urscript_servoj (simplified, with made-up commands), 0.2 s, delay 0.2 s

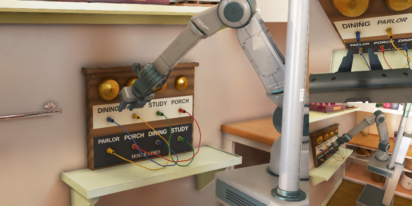R joints -74 26 -35 112 98 -17 116, 554 347 259, 79 10 -60, 12 -99 -1, 34. Torso joints 543. Base. Camera -910 963 551, 88 -44 -17, -45 -89 0
servoj([-1.2910, 0.4486, -0.6091, 1.9634, 1.7148, -0.2977, 2.0205])
rq_move(175)
set_torso([0.543])
set_base([0.000, 0.000, 0.0000])

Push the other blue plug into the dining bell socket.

servoj([-1.3716, 0.2963, -0.5856, 2.0917, 1.7295, -0.4059, 1.9924])
set_base([0.000, 0.000, -0.0001])
